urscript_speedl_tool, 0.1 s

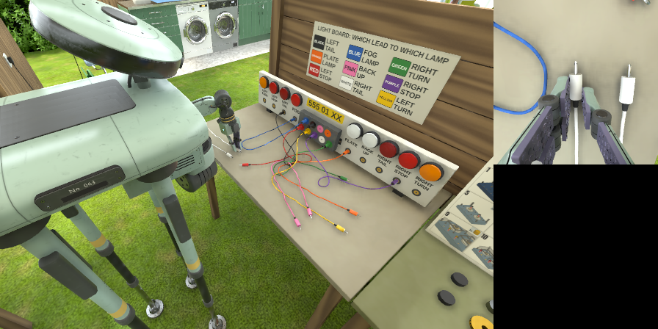R -59 719 903, 19 98 -8, -71 8 -70, 13. Base. Camera 1559, -1 68 73, 100 1 0

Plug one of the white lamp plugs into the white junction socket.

speedl(in_tool([0.045, -0.028, -0.106, 0.02, -0.01, -0.13]), a=5)
rq_move(255)
set_base([0.000, 0.000, 0.00])
